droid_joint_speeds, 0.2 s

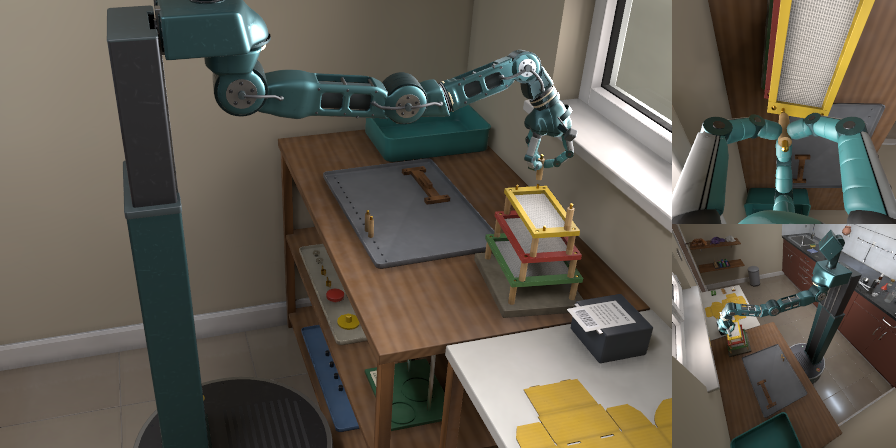R joints 4 75 34 -15 -73 -158, 737 -78 264, -1 0 -100, -89 46 0, 8, tips 0 -12 136, 11 7 136, -11 6 136. Torso joints 618. Base. Camera -92 -1473 1056, 21 83 -52, 97 -24 0

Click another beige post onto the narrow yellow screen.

[0.00, 0.08, -0.32, -0.02, 0.20, 0.06, 0.96, 0.000, 0.000, 0.000, 0.000, 0.000, 0.000, 0.000, 0.000, 0.000, 0.000, 0.000, 0.000, 0.00]
